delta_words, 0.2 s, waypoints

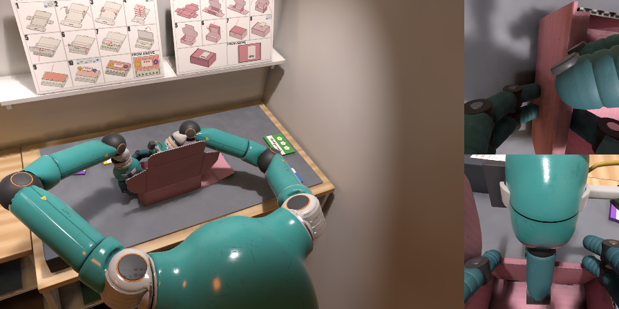R -207 920 813, -70 60 -40, -56 -11 82, 83, tips 0 -50 145, 12 50 147, -12 50 147. L -213 980 808, 21 97 13, 83 -24 51, 5, tips 0 14 144, 12 -8 145, -12 -9 145. Base. Camera 1024, 9 69 72, 99 -13 0

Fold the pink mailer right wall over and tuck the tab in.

R right 5 down 21 away 4 tipright 1 open 1t500499501i500501500m500500500 L left 1 down 4 tipnear 2 tipleft 3 close 5t500492497i500504498m500503499 B500500500
